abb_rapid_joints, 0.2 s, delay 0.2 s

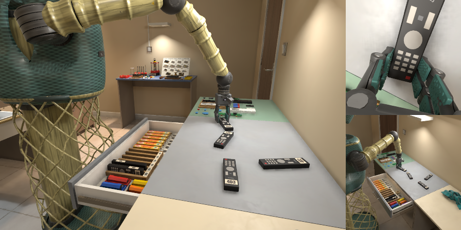R joints 106 -16 20 69 -24 -39 121, 820 130 820, 0 0 -100, -99 -15 0, 43. Torso joints 758. Base. Camera 659 -1016 1214, -10 94 -31, 99 10 -1
MoveAbsJ [105.6,-15.9,19.6,69.2,-24.0,-38.5,121.1], vmax, fine, tool0;
g_MoveTo 43.4;
Set_torso [757.5];
Set_base [0.0,0.0,0.0];

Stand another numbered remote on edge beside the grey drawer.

MoveAbsJ [111.6,-14.2,21.6,77.3,-25.9,-35.6,118.4], vmax, fine, tool0;
g_MoveTo 34.7;
Set_torso [756.7];
